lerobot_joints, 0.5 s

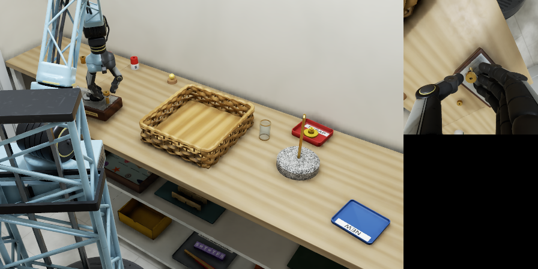R joints 27 28 26 118 -20 38 -92, 624 -55 918, 0 -1 -100, -25 97 -1, 31, tips 0 -28 176, 30 25 178, 0 26 178, -30 26 178. Torso joints 468. Base. Camera -989 -424 1887, 80 -1 -60, -3 -100 -2
{"j1.pos": 27.1, "j2.pos": 28.1, "j3.pos": 26.3, "j4.pos": 117.7, "j5.pos": -20.5, "j6.pos": 38.3, "j7.pos": -91.9, "grip.pos": 20, "thumb_x.pos": 0.0, "thumb_y.pos": -28.1, "thumb_z.pos": 176.0, "index_x.pos": 30.3, "index_y.pos": 25.3, "index_z.pos": 177.9, "middle_x.pos": 0.0, "middle_y.pos": 26.0, "middle_z.pos": 178.3, "ring_x.pos": -30.3, "ring_y.pos": 25.7, "ring_z.pos": 177.8, "t1.pos": 468.5, "forward.pos": 0.0, "left.pos": 0.0, "turn_left.pos": 0.0}

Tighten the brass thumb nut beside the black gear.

{"j1.pos": 37.2, "j2.pos": 31.4, "j3.pos": 38.9, "j4.pos": 117.6, "j5.pos": -29.9, "j6.pos": 40.9, "j7.pos": -133.8, "grip.pos": 14, "thumb_x.pos": 0.0, "thumb_y.pos": -23.1, "thumb_z.pos": 176.1, "index_x.pos": 30.3, "index_y.pos": 20.3, "index_z.pos": 177.9, "middle_x.pos": 0.0, "middle_y.pos": 20.1, "middle_z.pos": 178.4, "ring_x.pos": -30.3, "ring_y.pos": 21.7, "ring_z.pos": 177.8, "t1.pos": 468.5, "forward.pos": 0.1, "left.pos": 0.0, "turn_left.pos": 0.0}
